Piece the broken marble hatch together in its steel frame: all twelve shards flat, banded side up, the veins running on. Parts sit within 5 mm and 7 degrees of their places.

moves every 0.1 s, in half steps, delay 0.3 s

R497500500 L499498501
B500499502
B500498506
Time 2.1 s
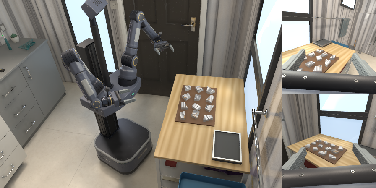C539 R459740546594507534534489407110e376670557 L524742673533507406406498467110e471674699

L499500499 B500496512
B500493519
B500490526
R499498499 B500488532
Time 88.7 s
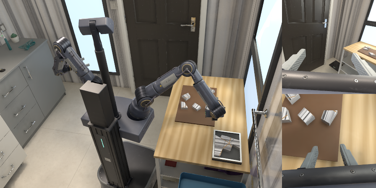C539 R586800552498577563600500502052e547701553 L362742664585507552552498415110e348674607

R462500580499458501500
R462502580499458501500
R462502580499458499500
R465510575499460499500
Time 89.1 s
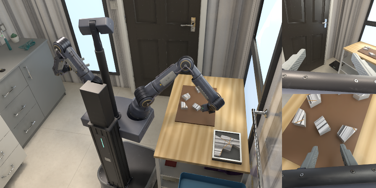C539 R580800567482578560596500528052e544698561 L362742664585507552552498415110e348674607

R469522564500466500500
R478530544500476500500
R489532524500486500500
R495524507
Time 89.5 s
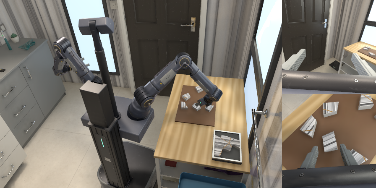C539 R573802582467578552585500553052e542698569 L362742664585507552552498415110e348674607

hold
hold
hold
hold
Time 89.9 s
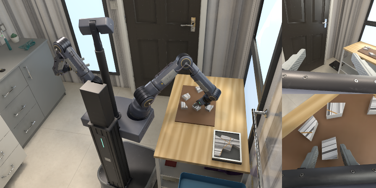C539 R571807585463578550581500559052e544702571 L362742664585507552552498415110e348674607

hold
hold
R500500497
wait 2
R499498499
R497500500
R490514509
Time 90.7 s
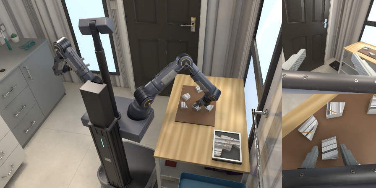C539 R571807585464578550581500558052e544702571 L362742664585507552552498415110e348674607

R483530520
R486530518
R495520507
R499508499
hold
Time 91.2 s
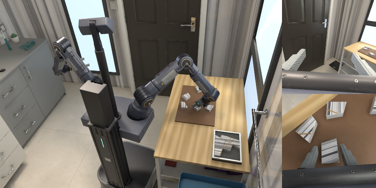C539 R569812588463578550581500558052e545704573 L362742664585507552552498415110e348674607

hold
R500498500501500499460
R500498500500500500460
R499500499500500500460
R499500499
R499500499500500500460
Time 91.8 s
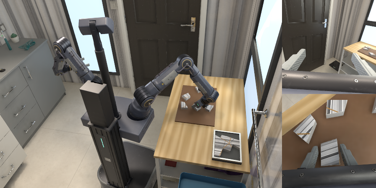C539 R569813588464578551581500558052e545705573 L362742664585507552552498415110e348674607

R500498497500500500490
R500494497500500500490
R499478499500500500490e490488504
R499458499500502500500e482474501
